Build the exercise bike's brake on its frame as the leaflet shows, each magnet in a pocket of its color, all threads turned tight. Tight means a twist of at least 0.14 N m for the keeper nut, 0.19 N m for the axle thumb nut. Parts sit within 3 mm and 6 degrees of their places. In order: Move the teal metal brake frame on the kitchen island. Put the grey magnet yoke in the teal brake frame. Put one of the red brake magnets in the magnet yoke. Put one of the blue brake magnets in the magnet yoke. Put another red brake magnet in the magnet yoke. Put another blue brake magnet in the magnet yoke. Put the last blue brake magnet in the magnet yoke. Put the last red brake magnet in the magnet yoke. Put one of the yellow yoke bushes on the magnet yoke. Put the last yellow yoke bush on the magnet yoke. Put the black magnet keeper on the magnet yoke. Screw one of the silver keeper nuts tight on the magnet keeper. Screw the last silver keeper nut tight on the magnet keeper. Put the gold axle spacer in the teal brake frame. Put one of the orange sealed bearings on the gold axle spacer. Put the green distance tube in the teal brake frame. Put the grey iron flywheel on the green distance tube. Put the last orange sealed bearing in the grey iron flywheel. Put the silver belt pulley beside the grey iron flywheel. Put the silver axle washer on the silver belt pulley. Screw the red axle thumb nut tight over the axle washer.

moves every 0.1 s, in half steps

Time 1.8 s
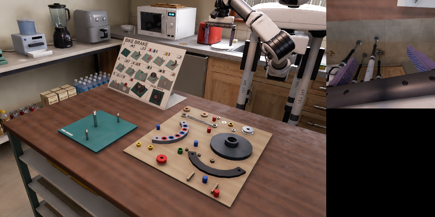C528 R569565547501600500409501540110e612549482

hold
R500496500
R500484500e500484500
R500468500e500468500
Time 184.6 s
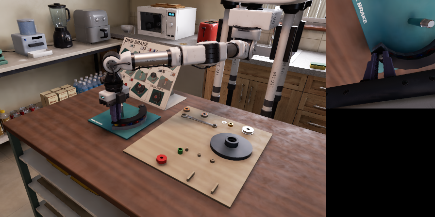C528 R457621454500600500568500573012e544558477

R500500500500612500500
R501500502500612500500
R501500502500612500500
R501500502500612500500
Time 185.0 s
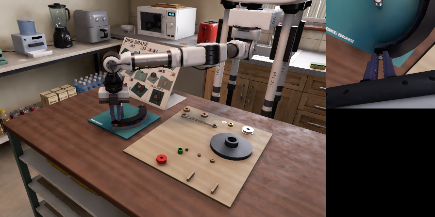C528 R456621454500600500600500501012e544559477

R501500502499614498500
R501500502499614498500
R501500502500612500500
R503500501502612499500
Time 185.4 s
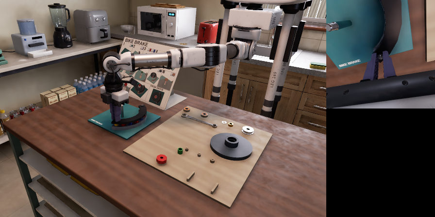C528 R456621454500600500569500428012e544560477

R503500501502612499500
R503500501499614498500
R503500501499614498500
R503500501499612498500
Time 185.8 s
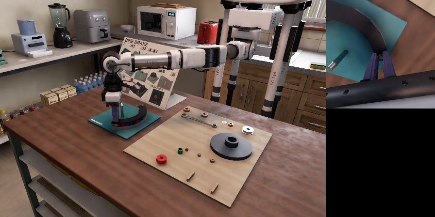C528 R456621454500600500494500400012e544561477

R503500501499612498500
R502500499499612498500
R502500499499612498500
R502500499500614500500
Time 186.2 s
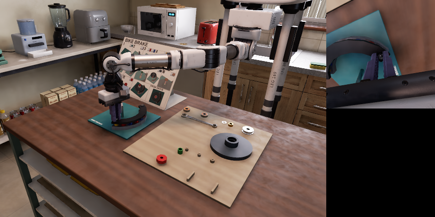C528 R456621454500600500423500436012e544561477

R502500499500614500500
R502500499499608498500
R502500499499588498500
R502500499500566500500
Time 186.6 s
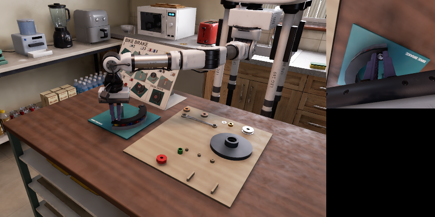C528 R456621454500600500400500501012e544562477

R502500499500554500500
R502500499500552500500
R502500499500552500500
R502500499500550500500
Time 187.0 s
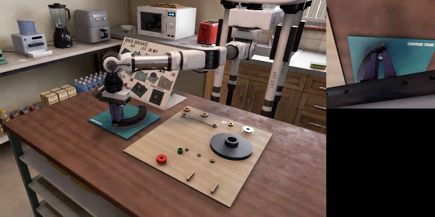C528 R456621454500600500407500538012e544562477

R502500499500538500500
R502500499500526500500
R502500499499520498500
R500500500500498500500
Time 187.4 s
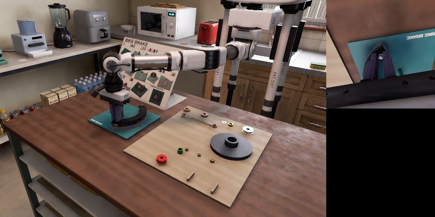C528 R456621454500600500415500553012e544562477

hold
hold
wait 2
R500500500500504500500
R500500500500510500500
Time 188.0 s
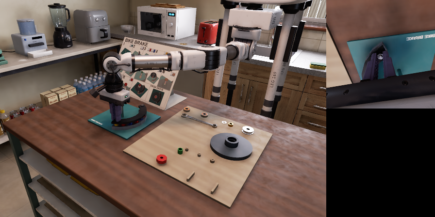C528 R456621454500600500414500550012e544562477

R500500500500510500500
hold
hold
R500500500500502500510
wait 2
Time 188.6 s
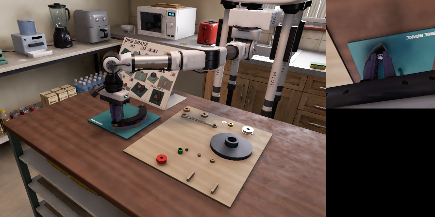C528 R456621454500600500416500554012e544562477

hold
hold
hold
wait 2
R500484500
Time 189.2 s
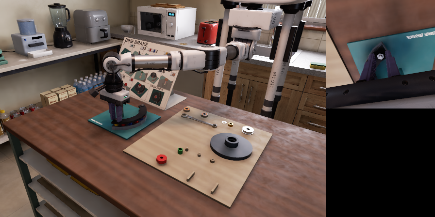C528 R456621454500600500416500554022e544562477

R504470500
R519468502
R539478504500500500510
R570490508
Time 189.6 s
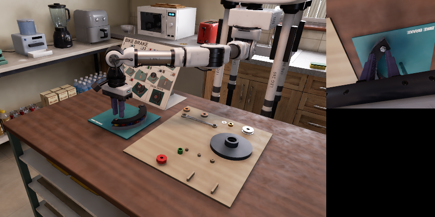C528 R460616455500600500416500554022e549559473

R596496509
R617500511
R627502513
R630506516
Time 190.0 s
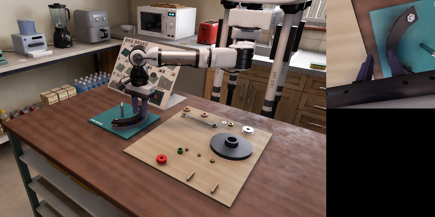C528 R483616457500600500416500554032e574557461

R630508516
R632512515
R632514515
R631516513
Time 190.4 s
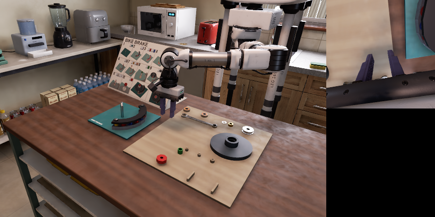C528 R511618460500600500416500554032e601556457

R631516513
R631516513
R632516515
R632514515501502497500
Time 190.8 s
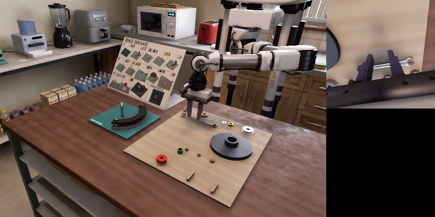C528 R538621462500600500416500554032e628556462

R632514515
R627512513
R620510512
R599506510
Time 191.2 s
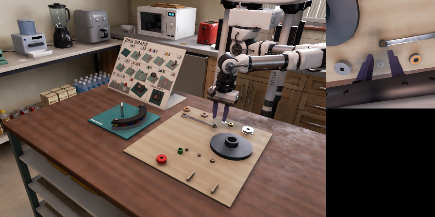C528 R564623465500600500416500555032e654557475

R574506508
R541504503
R518504501
hold
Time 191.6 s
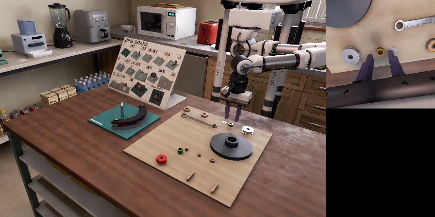C528 R575624466500600501416500555032e663557482

hold
hold
R500508500
R501518502
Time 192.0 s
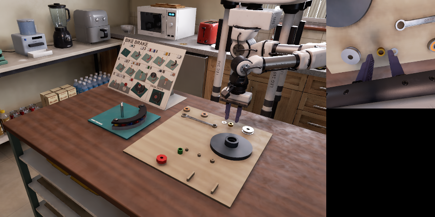C528 R575625466500600501416500555032e663557482

R501526502
R500526500
R500522500
R500514500
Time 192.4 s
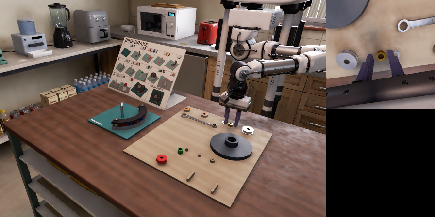C528 R575630466500600501416500555032e663560482

hold
hold
R500500500500500500468
hold
hold
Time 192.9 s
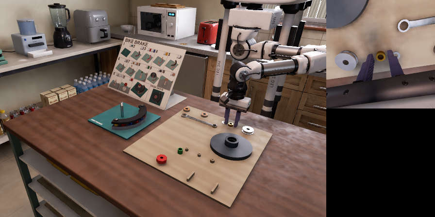C528 R575631466500600501416500555023e663560482

hold
hold
hold
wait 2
R496482500
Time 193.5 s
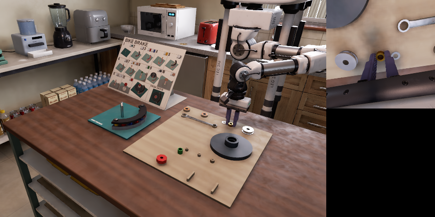C528 R575631466500600501416500555018e663560482

R487462501
R469432503
R443412504
R411412507
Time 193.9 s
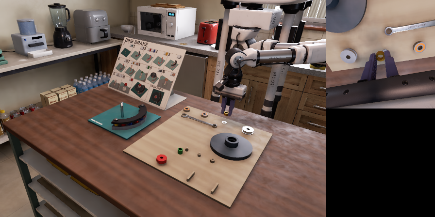C528 R566616467501600500416500555018e657554478

R389428511
R373458511
R369482511
R369496511
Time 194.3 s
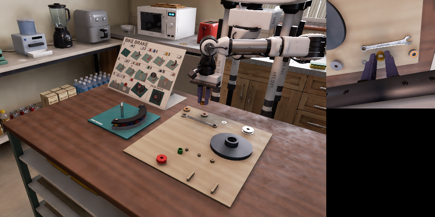C528 R540608469501600501416501555018e633547465

R369500511
R369502511
R371502510
R370500509
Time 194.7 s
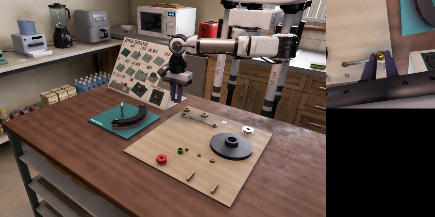C528 R513608472502600501416501555018e605546459

R370500509
R368502509
R371502510
R371502510
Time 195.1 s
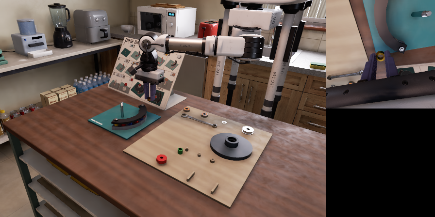C528 R485607475502600501416501555018e577548462

R373502510
R382506507
R400508506
R428512502
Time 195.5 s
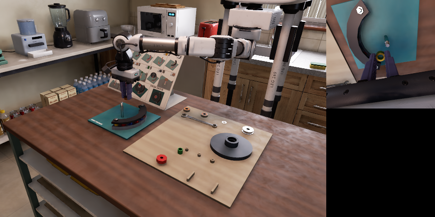C528 R462608477502600501416501555018e554551471

R456514500
R481512498
R495506498
hold
hold
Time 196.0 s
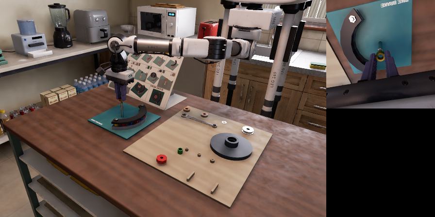C528 R458610477501600500416500555018e548553475

hold
R499502498
R501506497
R502510499
R502512499
